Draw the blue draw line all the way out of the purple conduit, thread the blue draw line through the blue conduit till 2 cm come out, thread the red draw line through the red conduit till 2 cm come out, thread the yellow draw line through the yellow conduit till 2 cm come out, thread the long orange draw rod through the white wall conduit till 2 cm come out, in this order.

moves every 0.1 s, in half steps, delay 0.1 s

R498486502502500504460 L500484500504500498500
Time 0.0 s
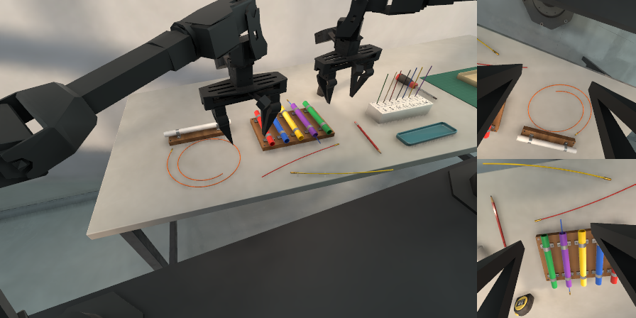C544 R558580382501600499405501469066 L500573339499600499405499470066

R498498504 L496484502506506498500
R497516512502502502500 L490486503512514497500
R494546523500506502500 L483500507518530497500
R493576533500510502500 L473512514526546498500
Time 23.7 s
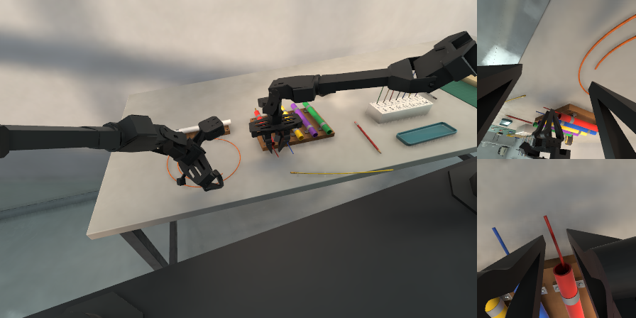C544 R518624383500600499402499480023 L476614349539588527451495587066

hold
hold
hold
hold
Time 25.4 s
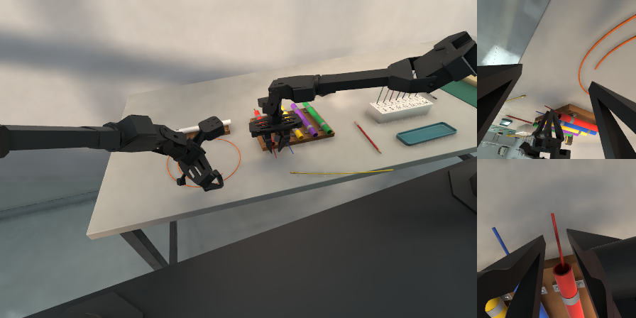C544 R518624383500600499402499480023 L476614349539588527451495587066

R508408499505490512500
R530400494505480512504
R565418485505466508500
R593442478504454506500
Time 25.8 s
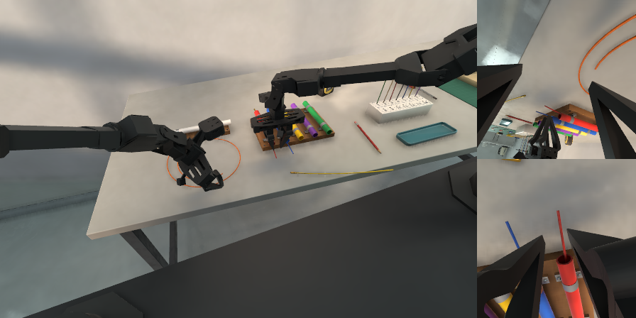C544 R522617382499600500404499473027 L476614349539588527451495587066

R610458475504446506500
R620468474505440508500
R622474472505438508500
R624478472502438506500
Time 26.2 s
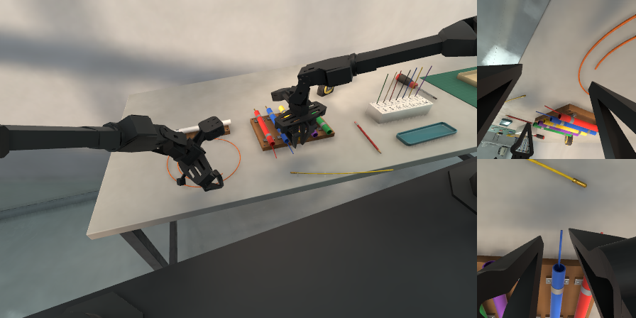C544 R537615378499600500415499447027 L476614349539588527451495587066

R624482472502440506500
R624486472502440506500
R626490470504440506500
R626496468504438506500
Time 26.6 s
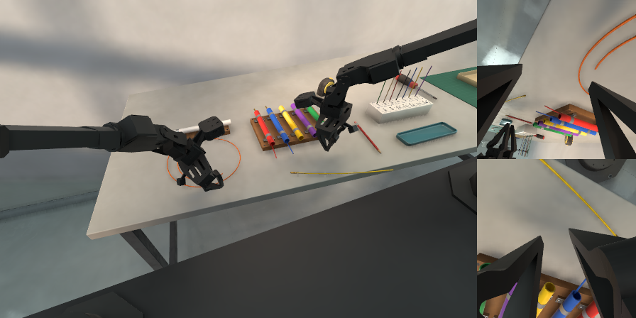C544 R558615373499600499441499420027 L476614349539588527451495587066

R626504466504438504500
R624512466504440504500
R620518468504442504500
R612520469502446504500
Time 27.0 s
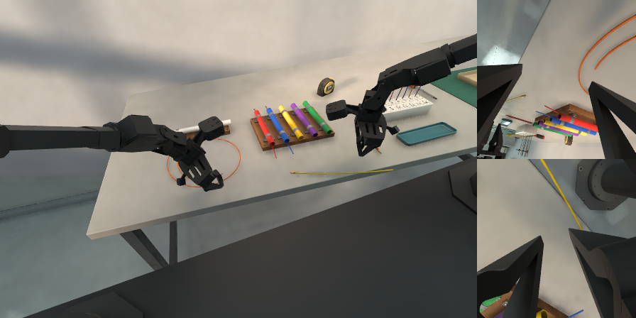C544 R581618367499600499478499402027 L476614349539588527451495587066

R592516474502456504500
R567512482502470502500
R537504489502484504500
hold
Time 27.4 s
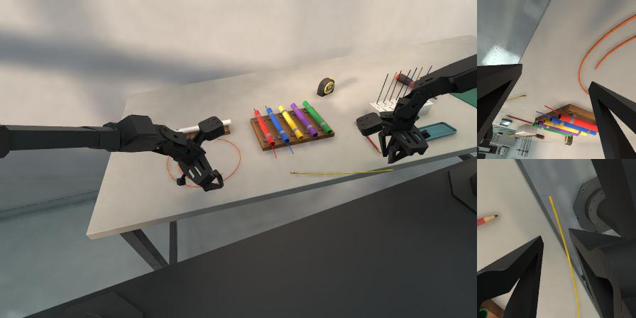C544 R596621362499600499503499400027 L476614349539588527451495587066

hold
R500494502
R498496502502500502491
R500506502
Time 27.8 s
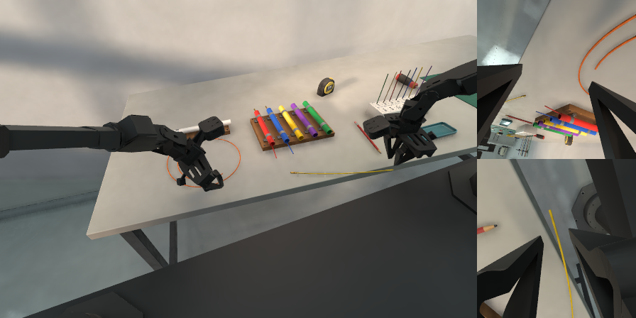C544 R598622362499600499505499400027 L476614349539588527451495587066

R500520500
R504538500
R504552500500500500500
R504552500
